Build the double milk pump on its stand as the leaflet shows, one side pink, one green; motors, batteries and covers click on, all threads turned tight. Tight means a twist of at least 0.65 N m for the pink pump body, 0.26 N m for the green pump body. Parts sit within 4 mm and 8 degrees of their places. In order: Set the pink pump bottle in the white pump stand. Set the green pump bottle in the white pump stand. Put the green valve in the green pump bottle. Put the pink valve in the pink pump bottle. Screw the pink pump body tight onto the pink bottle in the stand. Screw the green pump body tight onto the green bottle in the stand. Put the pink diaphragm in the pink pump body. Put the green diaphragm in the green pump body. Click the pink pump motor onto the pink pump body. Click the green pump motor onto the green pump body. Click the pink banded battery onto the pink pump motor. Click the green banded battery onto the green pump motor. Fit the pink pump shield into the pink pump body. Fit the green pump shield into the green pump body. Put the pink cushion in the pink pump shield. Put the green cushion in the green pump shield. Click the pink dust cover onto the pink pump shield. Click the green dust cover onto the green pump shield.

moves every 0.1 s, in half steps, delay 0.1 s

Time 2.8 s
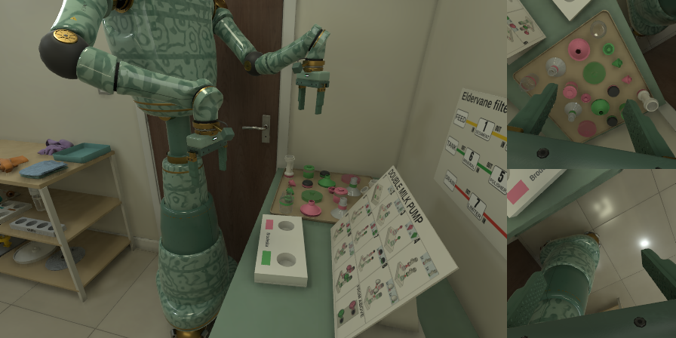C523 R464580412499600499445499416110e398500395 L546544466500600500455500589076e502508521

B521490420
B521490418
B521490418
B521491419
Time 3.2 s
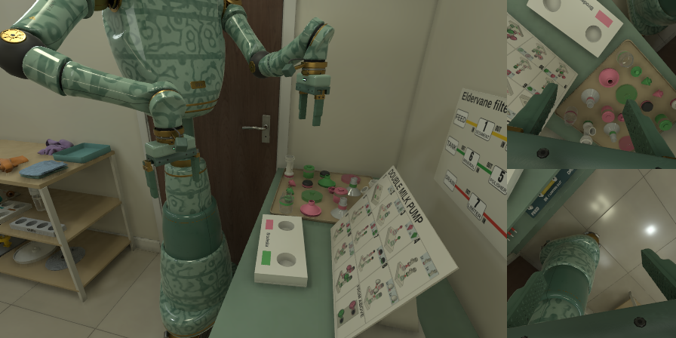C523 R443580396499600500427499432110e375500396 L536544428500600500477500597076e507508493

B521491420
B520491423
B519491427
B518492433
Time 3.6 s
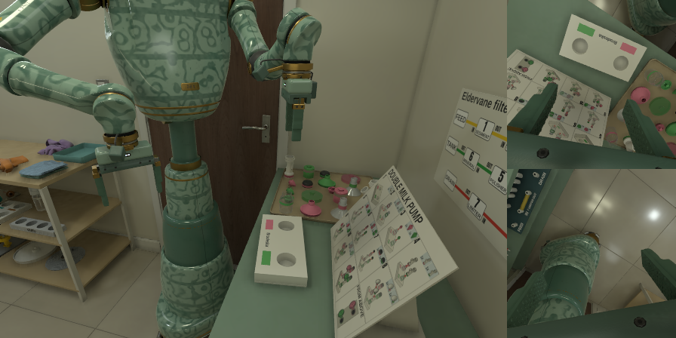C523 R420580386499600500413499451110e354500401 L518544396500600500501500600076e504508465

B516493439
B514494445
B512495453
B511496462
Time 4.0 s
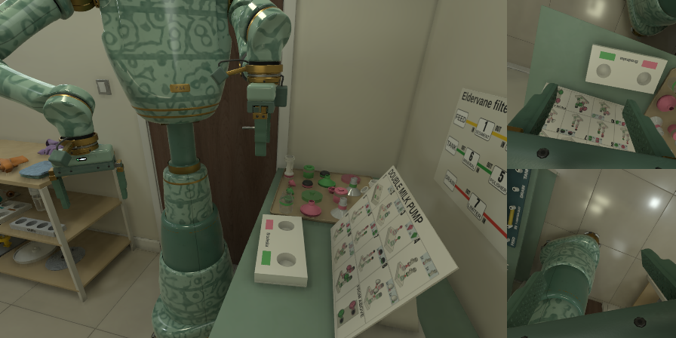C523 R402580382499600500406499466110e340500408 L500544376500600500517500599076e499508446

B508497471
B505497480
B503498489
hold
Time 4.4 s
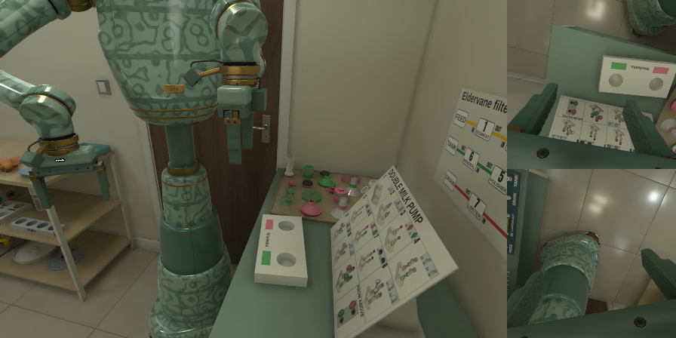C523 R395580381499600500404499472110e335500412 L493544368500600500524500597076e496508439

hold
hold
hold
hold
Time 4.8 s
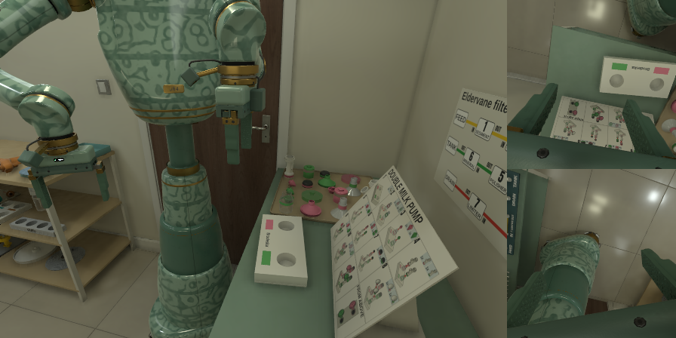C523 R395580382499600500404499472110e335500412 L493544369500600500524500597076e496508439

hold
R500502500 L500502500
R502510501e499512502 L502510501e500510500
R500520503e499526502 L502520501e500524500
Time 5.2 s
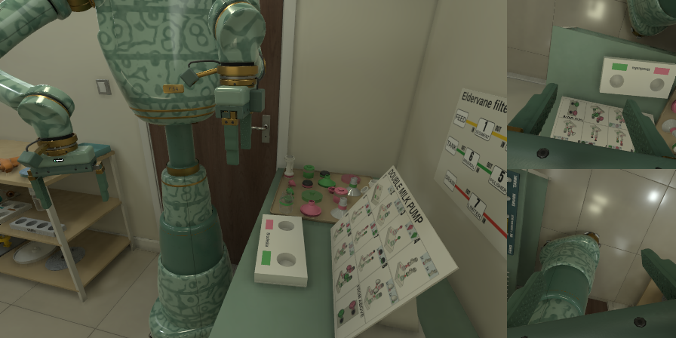C523 R395581381499600500404499472110e335501412 L493545369500600500524500597076e496509439

R499532502e499538502 L499532502e498536499
R500542500e500544503 L500540500e500542500
R500550500e503550503 L500550500e502544501
R500550500e503548503 L500552500e502544501
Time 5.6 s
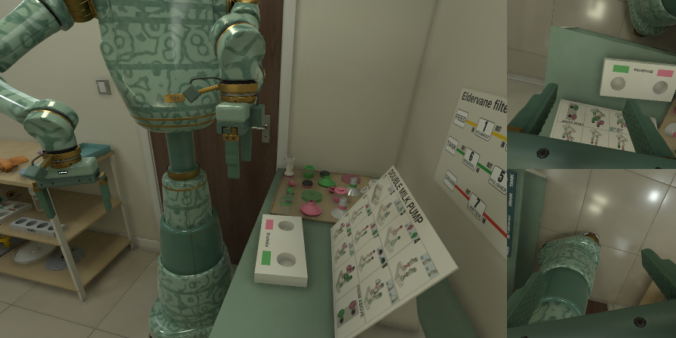C523 R395590382499600500404499472110e335511412 L493554369500600500524500597076e496517439

R502544501e502544501 L499546502e502544501
R502542501e500544500 L499540502e500544500
R499542502e500544500 L502540501e500544500
R499542502e499544502 L500542500e500544500
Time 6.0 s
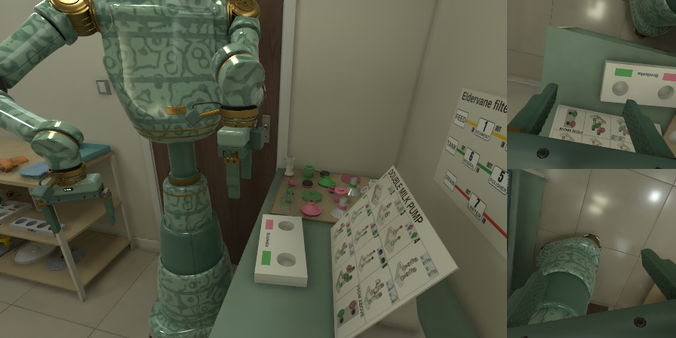C523 R395600382499600500404499472110e335520412 L493564369500600500524500597076e496527439

R502538501e500542500 L500540500e498542499
R502540501e500542500 L500540500e498542499
R500538500e498542499 L499538502e498542499
R499540502e498542499 L499540502e500544500
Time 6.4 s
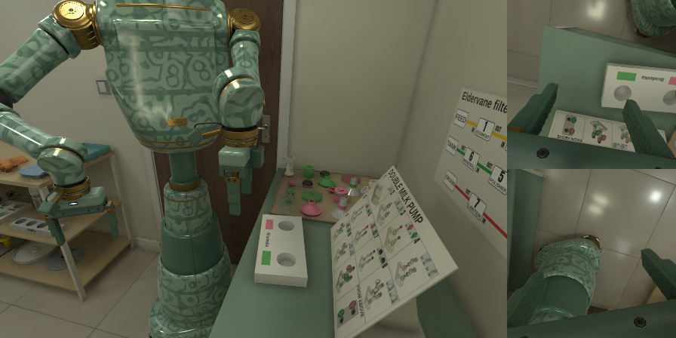C523 R395608382499600500404499472110e335530412 L493573369500600500524500597076e496536439

R499540502e498542499 L500540500e500544500
R500540500e498544499 L502540501e498544499
R500538500e498544499 L502538501e498544499
R500538500e498542499 L500538500e498544499
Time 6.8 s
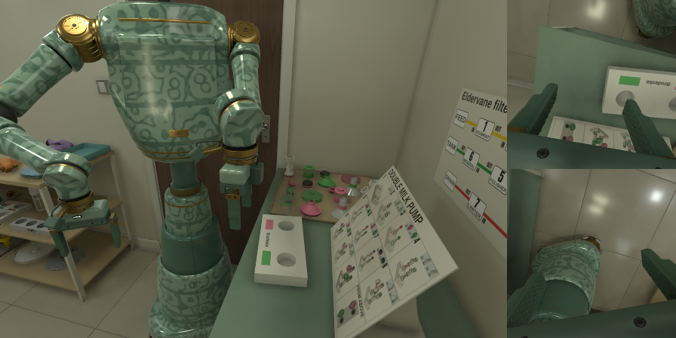C523 R395617382499600500404499472110e335539412 L493581369500600500524500597076e496546439

R500540500e498542499 L500540500e498544499
R500540500e498542499 L499540502e498544499
R500538500e498542499 L499538502e498544499
R500530500e497538497 L500530500e495542496
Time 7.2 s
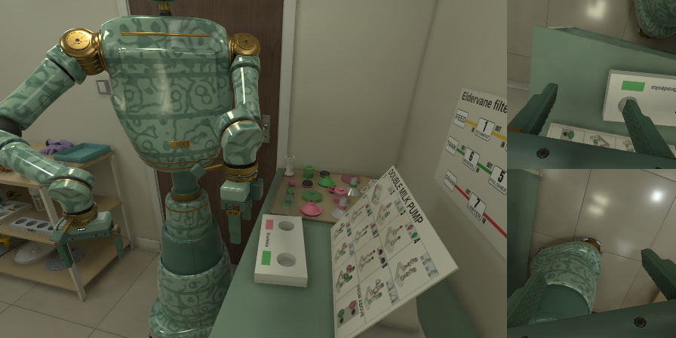C523 R395626381499600500404499472110e335548412 L493590369500600500524500597076e495555439

R499520502e494532498 L502522501e491538495
R500510500 Le494520498
R502502501
L499498502
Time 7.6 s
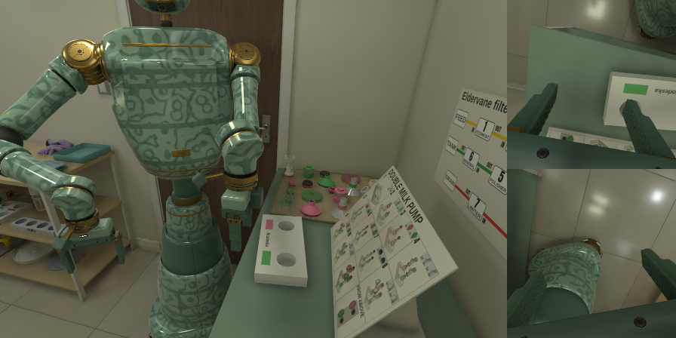C523 R395628381499600500404499472110e334552412 L493593368500600500524500597076e494560438

hold
hold
L510504513493506502500
L521508531483514504500
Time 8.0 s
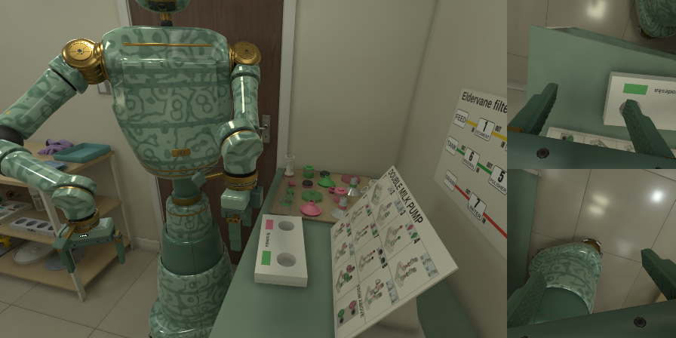C523 R395629381499600500404499472110e334552412 L493593369500600498525502597076e495562440

L542514559479528506500
L560520580479540506500
L574524592483548501500
L579522596486552498500
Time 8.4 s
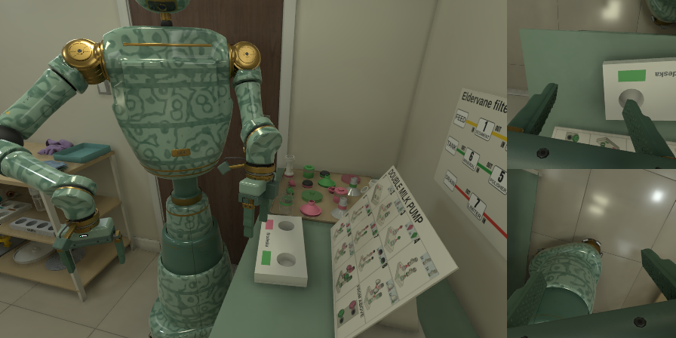C523 R395629382499600500404499472110e334552412 L505597385494598484549517585076e506574460

L581520596491554495500
L587518595492556491500
L591514593496558486500
L591512593499558483500e553492595
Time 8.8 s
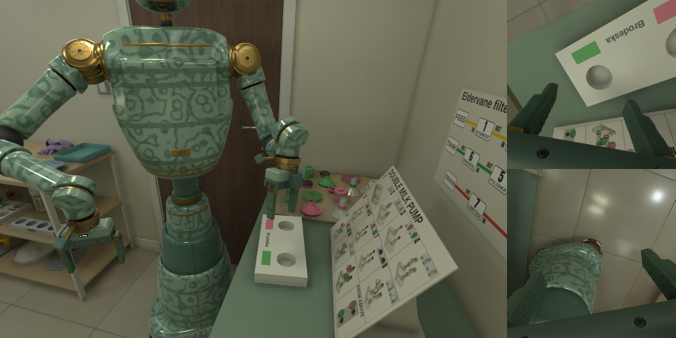C523 R395629382499600500404499472110e334552412 L523601405493598479580518557076e521576483

L594510593501560480500e544488590
L597508590503562479500e540482586
L601506588505566475500e538476579
L601506588511570472500e533472573
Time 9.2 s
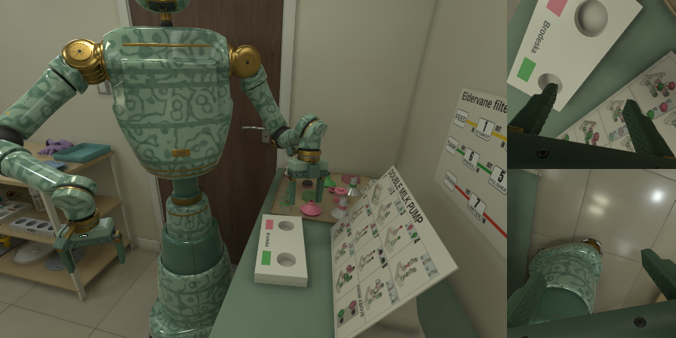C523 R395629382499600500404499472110e334552412 L544602425500598482599503515076e529573502

L600504586515574470500e529470567
L605502584516578472500e526468562
L607500581519582472500e526466556
L607500578522586471500e524464549
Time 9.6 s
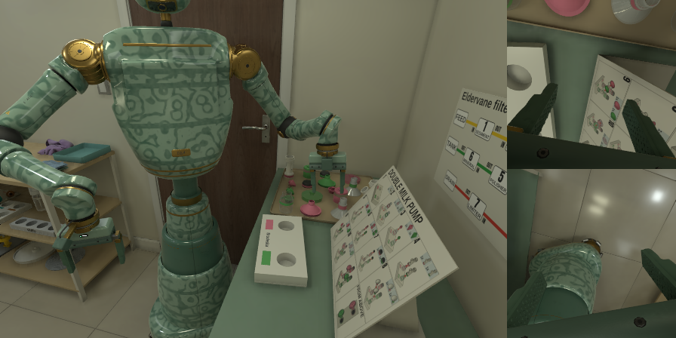C523 R395629382499600500404499472110e334552412 L566603443512599489589484458076e535566515

L609500572526588472500e523464544
L609502564528590474500e524462536
L606506554528592476500e525462526
L603514540527590481500e525466516
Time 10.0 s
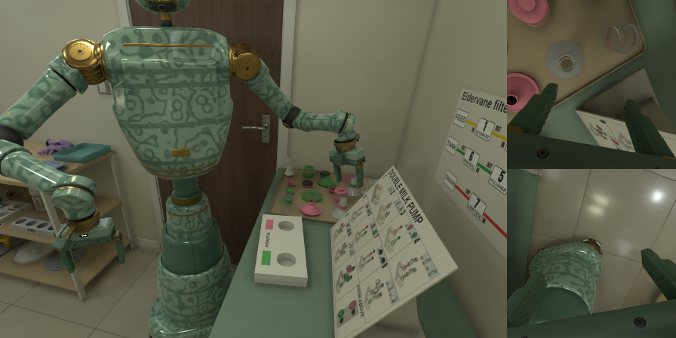C523 R395629382499600500404499472110e334552412 L589604457526597495540484410076e541558523

L591530517526588482500
L573542494521580484500
L547540479515560489500
L521534476509536492500
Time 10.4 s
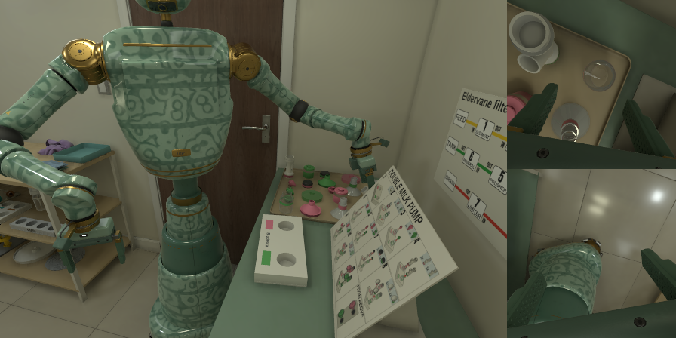C523 R395629382499600500404499472110e334552412 L605611457532594493484498401076e547553521

L504522483504518495500
hold
hold
hold
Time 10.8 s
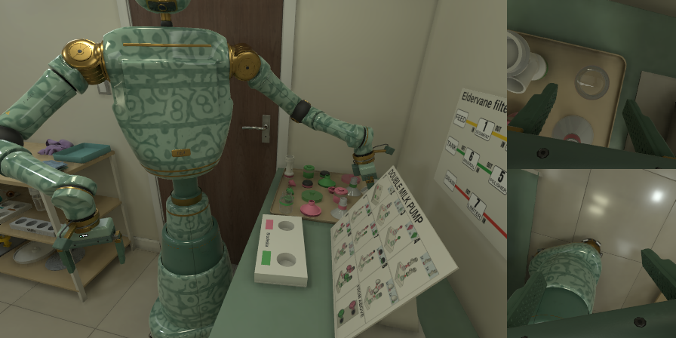C523 R395629382499600500404499472110e334552412 L606614455534594492476501403076e547553519

L505526497
L512552495499498502500
L515562495e490524468
L515556497e491522471
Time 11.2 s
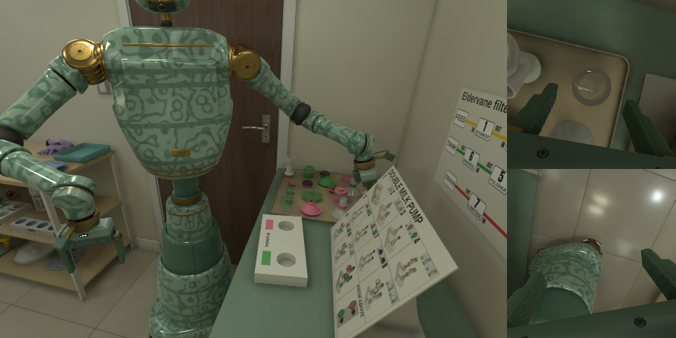C523 R395629382499600500404499472110e334552412 L608623454533594492477500403076e546556514

L513546498e494516474
L510536498
L505520497
L503506500
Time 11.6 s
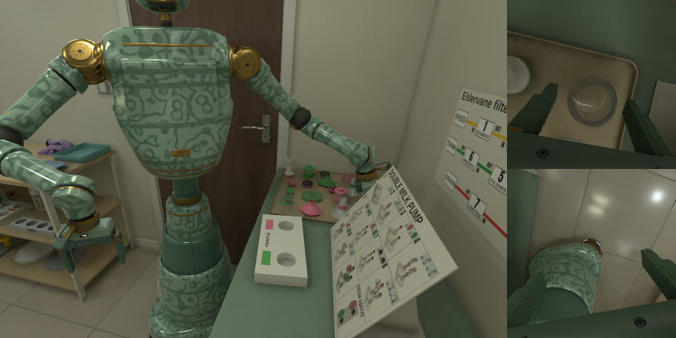C523 R395629382499600500404499472110e334552412 L610631453533594492477500403076e545559510

hold
hold
hold
hold
L500500500500500500460
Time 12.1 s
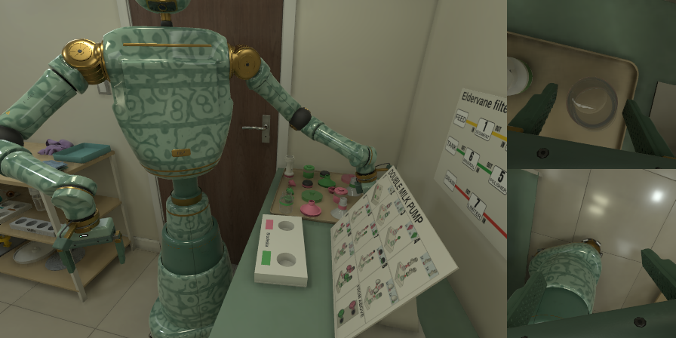C523 R395629382499600500404499472110e334552412 L610631453533594492477500403076e545559510

L500500500500500500460
L500500500500500500460
L497500500500500500490
L497500500500500500490
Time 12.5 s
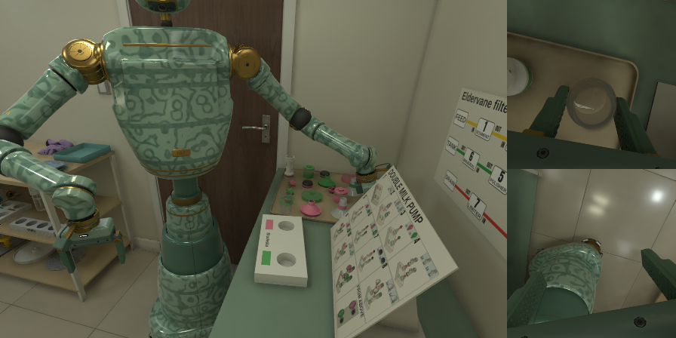C523 R395629382499600500404499472110e334552412 L610631453533594492477500403051e545559510

L500500500500500500490
L500492500
L500480500
L493458502500506500500
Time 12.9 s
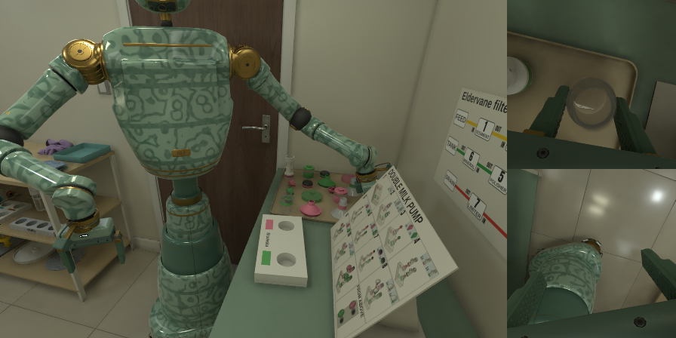C523 R395629382499600500404499472110e334552412 L610629453533594492477500403051e546558510

L479430506499516502500
L456416505499524502500e502468562
L426418497502528501500e494472563
L400432485502532501500e489480556
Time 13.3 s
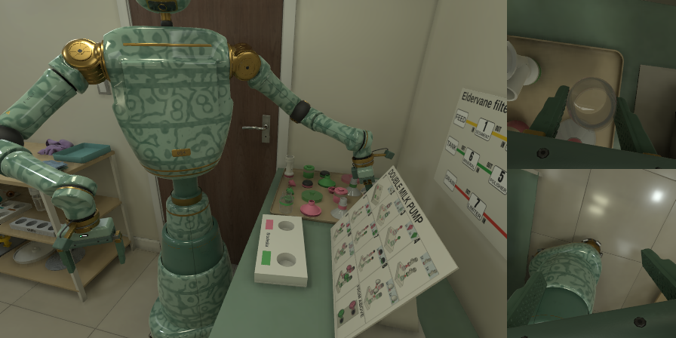C523 R395629382499600500404499472110e334552412 L601613454532594487462500407051e546552522

L383454477502536501500e486488544
L376476470500540503500e486496532
L375492465500544503500e487502518
L376504460499546502500e489508507
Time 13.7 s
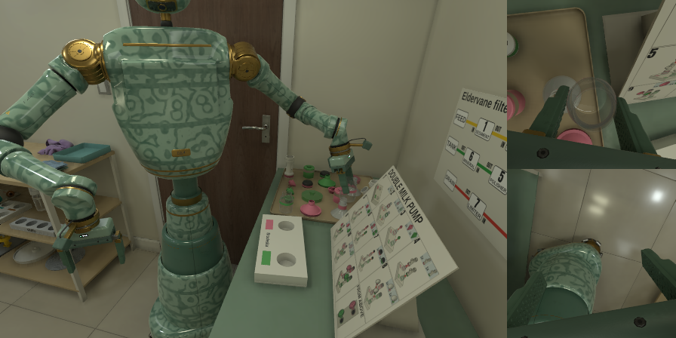C523 R395629382499600500404499472110e334552412 L576606448527594479438500422051e543551529

L375514459499550502500e490512497
L376522457500552503500e491518489
L377528456500554503500e491524479
L380534458499554502500e490528475
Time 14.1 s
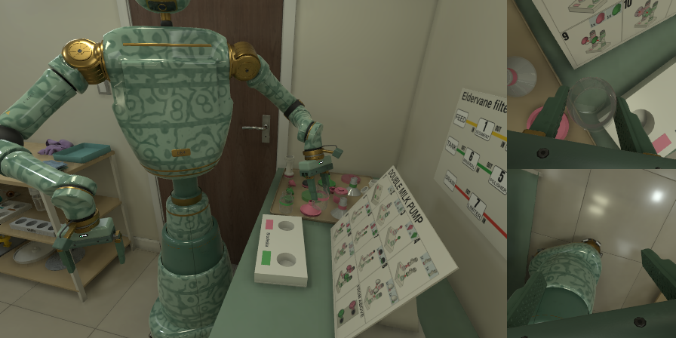C523 R395629382499600500404499472110e334552412 L550611438517594471413500450051e541555527

L384538464499554502500e485532474
L400534473499546502500e484528479
L428524486499534502500e486518488
L456514496499520502500
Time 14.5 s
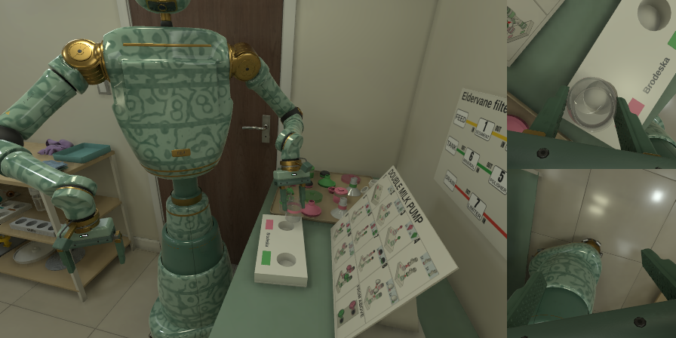C523 R395629382499600500404499472110e334552412 L530618432507594467402500481051e538560523

hold
hold
hold
L501504498
L501510498503500500500
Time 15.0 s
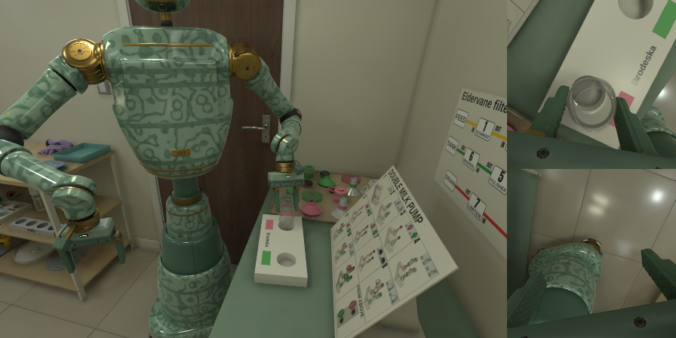C523 R395629382499600500404499472110e334552412 L528618432505594466401500484051e537561523

L501514498
L501514498
L500516500
L499518502
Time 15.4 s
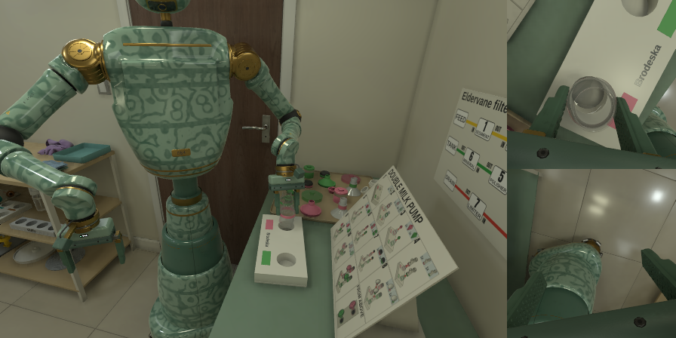C523 R395629382499600500404499472110e334552412 L528622432505594467401500484051e537562522

L499520502
L500520500
L502518501
L502520501e489510501
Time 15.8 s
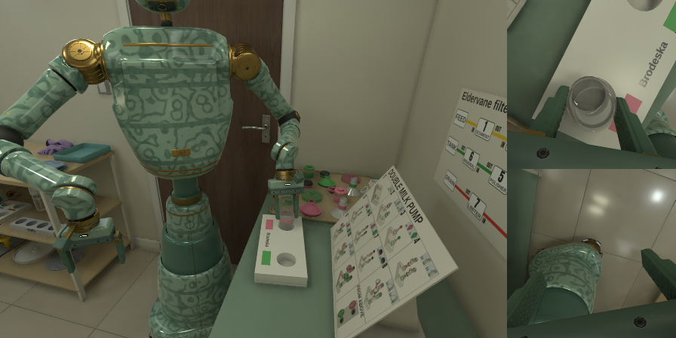C523 R395629382499600500404499472110e334552412 L528626432505594467401500484051e535563521

L499520502
L499518502
L500510500
hold
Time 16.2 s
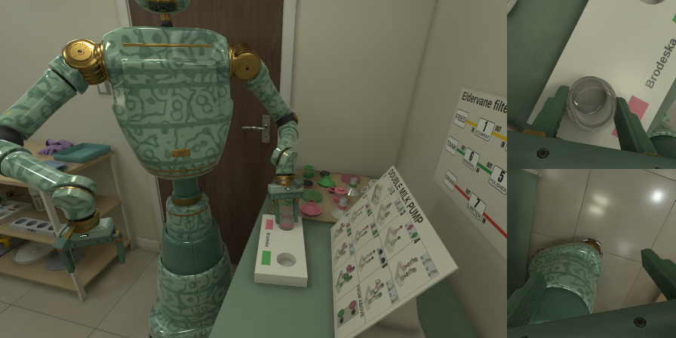C523 R395629382499600500404499472110e334552412 L528630432505594467401500484051e534565521

hold
L500500500500500500525
hold
hold
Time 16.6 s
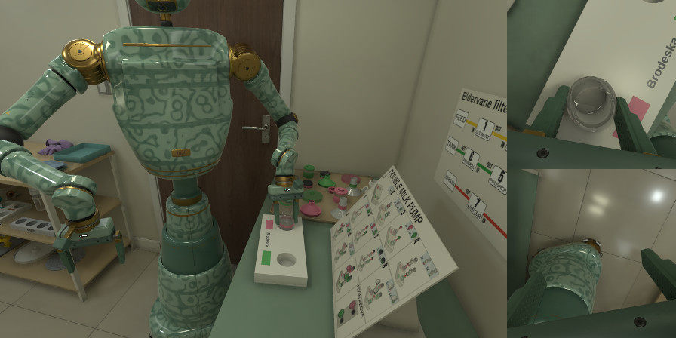C523 R395629382499600500404499472110e334552412 L528630432505594467401500484076e534565521

hold
L500494503
L499486504
L498474509
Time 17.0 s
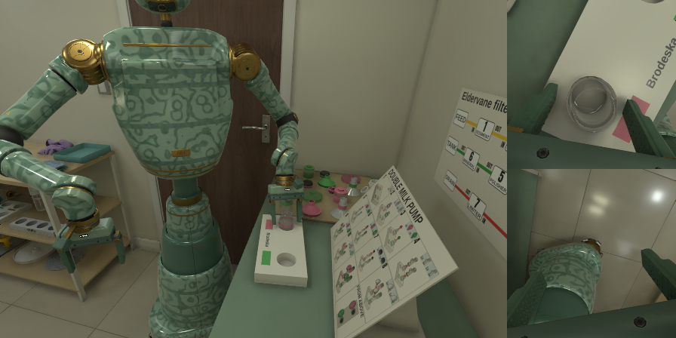C523 R395629382499600500404499472110e334552412 L528629433505594467401500484076e534564522

L495458515
L497448521e516476519
L499446526503498503500e517472520
L504456545510494503500e522464524
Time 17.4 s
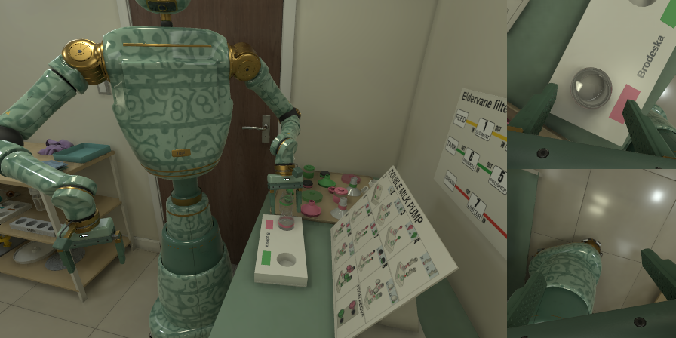C523 R395629382499600500404499472110e334552412 L527619437505595468401499484076e538559526

L510474577520492507500e528450535
L515490602530490507500e531440537
L516498616539488507500e531436532
L513502605537488506500e525444524
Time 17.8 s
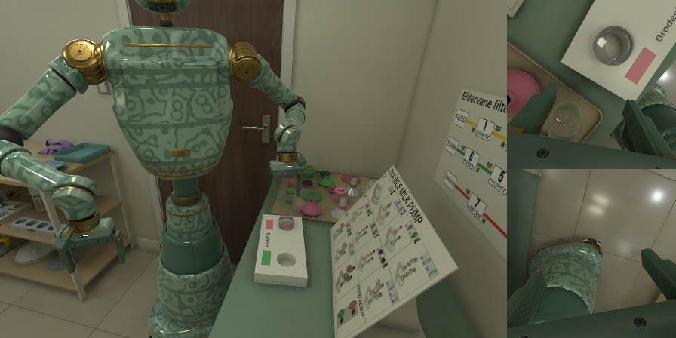C523 R395629382499600500404499472110e334552412 L530615457502599487403499476076e544547533

L509502576527490505500e517460514
L506502545516494503500
L503500521
L500500506503500500500
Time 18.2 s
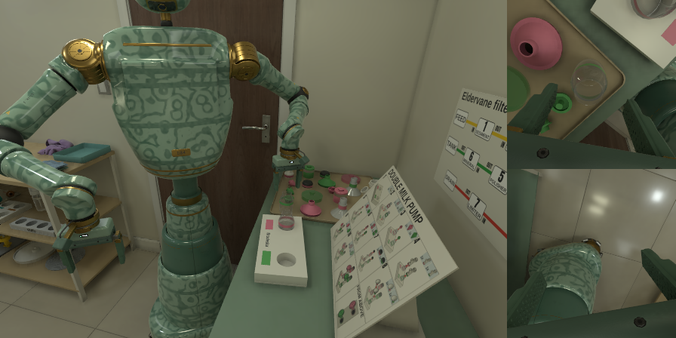C523 R395629382499600500404499472110e334552412 L531616468500600500404500471076e546541536

hold
hold
L502526501
L502550501
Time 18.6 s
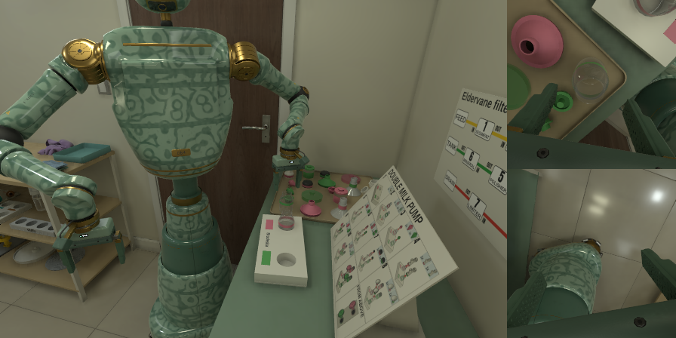C523 R395629382499600500404499472110e334552412 L531618468500600501404500472076e545542536

L502556501498500499500e473538498
L503552500e473536501
L502544501e479528497
L502534501
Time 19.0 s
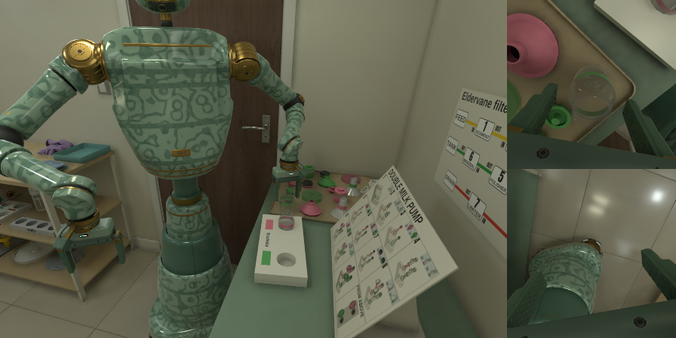C523 R395629382499600500404499472110e334552412 L532629468500600501404500472076e540549535

L500520500
hold
hold
hold
L500498500501500498500
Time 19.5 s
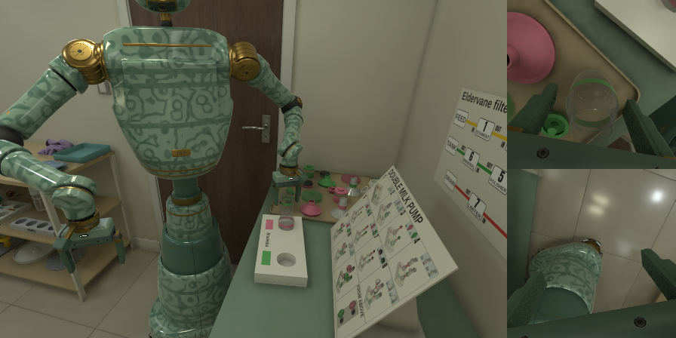C523 R395629382499600500404499472110e334552412 L532632468500600500404500472076e539550535

L500500500501500498460
L500500500500500500460
L500500500500500500460
L500498500500500500490
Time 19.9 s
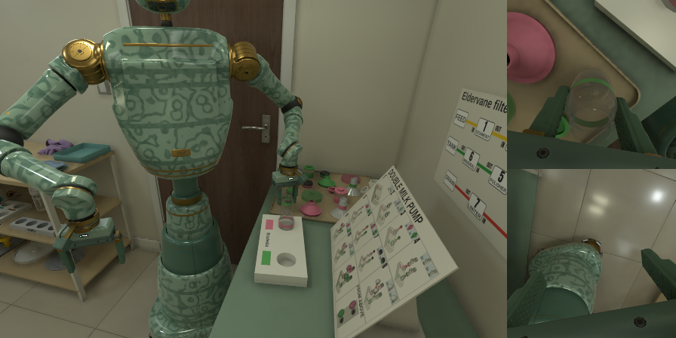C523 R395629382499600500404499472110e334552412 L532632468501600501404501472051e539551535

L500498500500500500490
L500500500500500500490
L500498500
L500484500
L500464500499492502500
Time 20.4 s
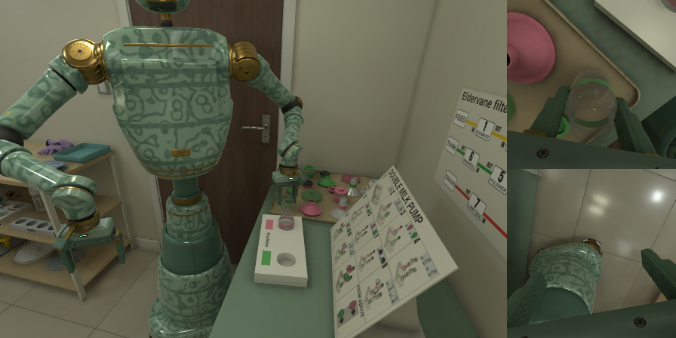C523 R395629382499600500404499472110e334552412 L532630468501600501404501472051e540550535

L502438491500466503500e515480505
L502418476502436507500e519484493
L506414447499414510500e529490469
L508420417498404512500e535502443
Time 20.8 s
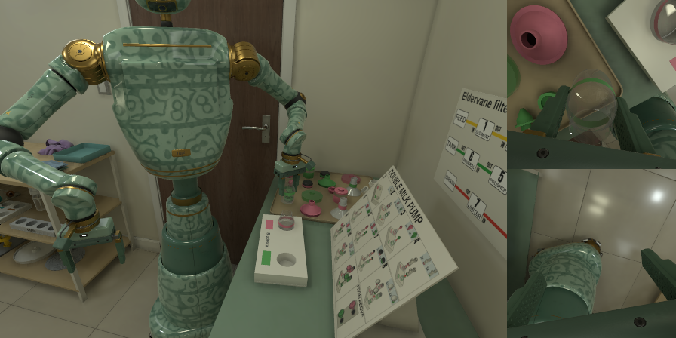C523 R395629382499600500404499472110e334552412 L532615462496600499424497435051e545546533

L507438396495400512500e532516425
L504458388494398510500e522528419
L499476384494398510500e507540414
L496486381494398510500e493548410
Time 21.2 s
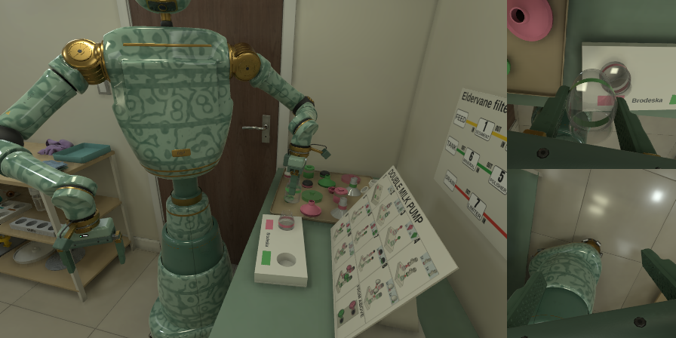C523 R395629382499600500404499472110e334552412 L533605439491599491489490401051e550551516

L492496380497398510500e481554402
L486504381499396510500e470554393
L481516381505396507500e457550384
L475528387510400506500e446542378
